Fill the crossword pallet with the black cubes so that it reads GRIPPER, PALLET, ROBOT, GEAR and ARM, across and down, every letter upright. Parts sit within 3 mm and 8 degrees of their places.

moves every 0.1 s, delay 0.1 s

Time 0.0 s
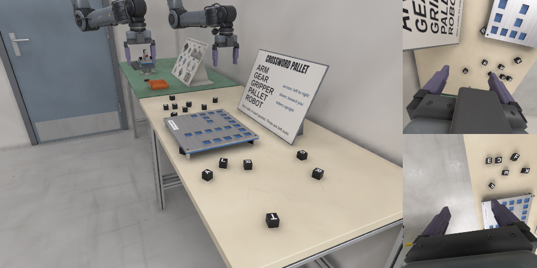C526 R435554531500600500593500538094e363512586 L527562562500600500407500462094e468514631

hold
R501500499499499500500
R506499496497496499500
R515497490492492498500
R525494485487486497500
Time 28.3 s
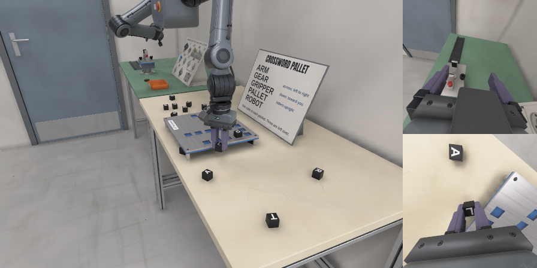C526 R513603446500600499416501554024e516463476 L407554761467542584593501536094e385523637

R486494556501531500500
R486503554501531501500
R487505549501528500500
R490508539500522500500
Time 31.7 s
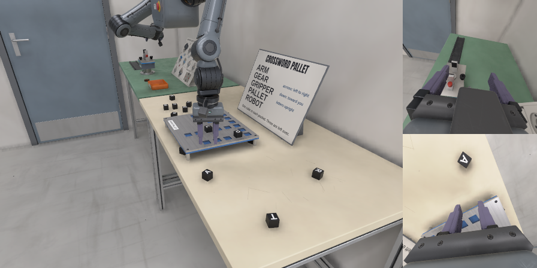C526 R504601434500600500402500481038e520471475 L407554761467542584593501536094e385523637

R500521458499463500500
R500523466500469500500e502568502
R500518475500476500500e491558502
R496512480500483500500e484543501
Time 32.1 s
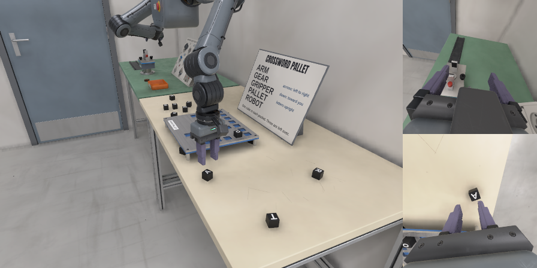C526 R504609416500600500428499431038e521497476 L407554761467542584593500536094e385523637

R497507495500493499500
hold
hold
R500500499500501500500
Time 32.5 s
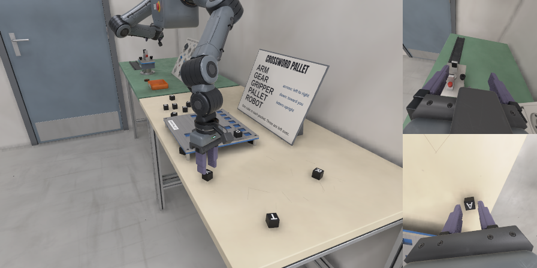C526 R503611415500600500432500427038e518501476 L407554761467542585593501536094e385523637

hold
R500502500
R500509500
R499515500
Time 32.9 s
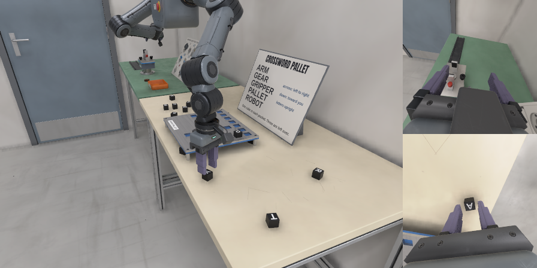C526 R503612414500600500432500427038e517503476 L407554761467542584593501536094e385523637

R499514501
R500510500500501500477e493505500
Re496500499
R499501499
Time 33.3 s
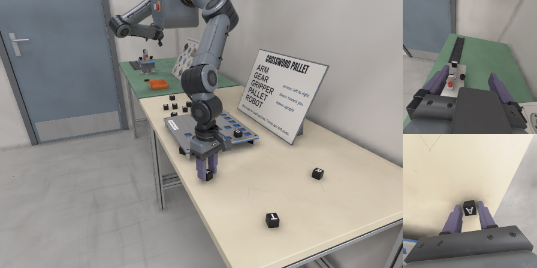C526 R503617414500600500431500428038e514506476 L407554761467542585593501536094e385523637

hold
hold
hold
R501497503500502500500
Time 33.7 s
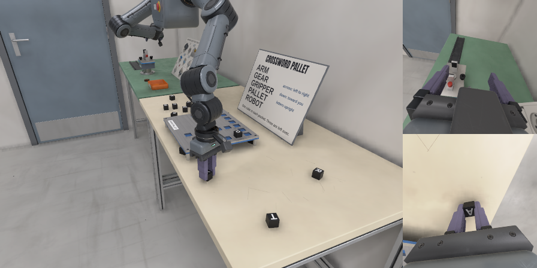C526 R503617414500600500431500428024e514506476 L407554761467542584593501536094e385523637

R504486510500509500500
R506475518499516500500
R509469527500523500500
R510467537501528500500
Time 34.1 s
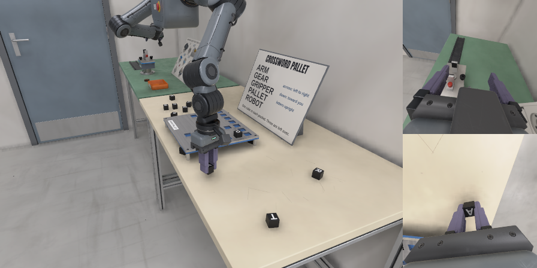C526 R505610420501600499419500441024e523486475 L407554761467542584593501536094e385523637

R512470544501533501500e511437508
R515481551501539501500e507450510
R517492555501544500500
R517498556501545500500
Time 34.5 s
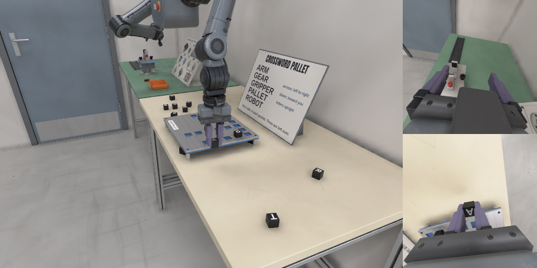C526 R511599441500600499400500493024e526463479 L407554761467542584593501536094e385523637

R516499555501544500500
R516500555501544500500
R516503555500544501500
R515510552500542501500
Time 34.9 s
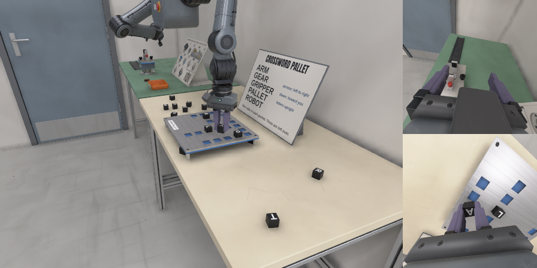C526 R518599465500600500419500558024e523455481 L407554761467542585593501536094e385523637

R514515547500538500500
R511515537501530500500
R507511524501520500500
R503506511500509500500
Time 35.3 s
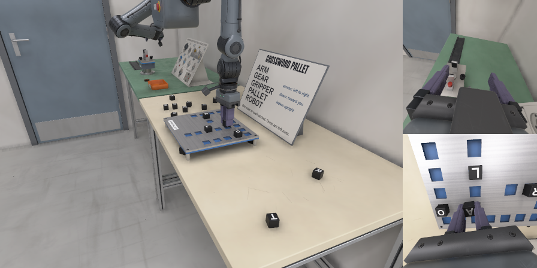C526 R524605484500600500458500591024e523460479 L407554761467542585593501536094e385523637

hold
hold
hold
R500500500500501500500
hold
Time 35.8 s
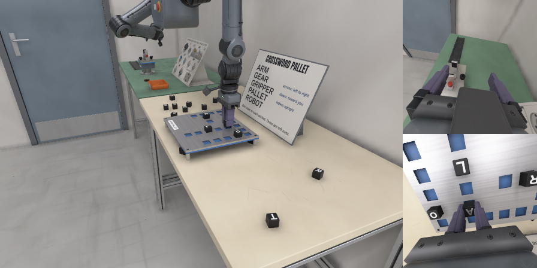C526 R525606486500600500463500593024e523460479 L407554761467542584593501536094e385523637

R500502500
R500505500
R500507500
R500506500500500500515
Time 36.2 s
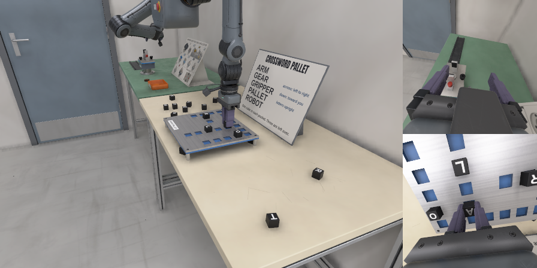C526 R525607486500600500463500593024e523462478 L407554761467542585593501536094e385523637

R500503500500500500507
hold
R500501500
hold
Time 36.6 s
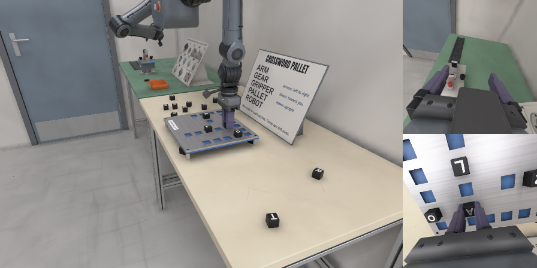C526 R525608486500600500463500593036e524463478 L407554761467542585593501536094e385523637

hold
hold
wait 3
R500486500
R501474498500498500507
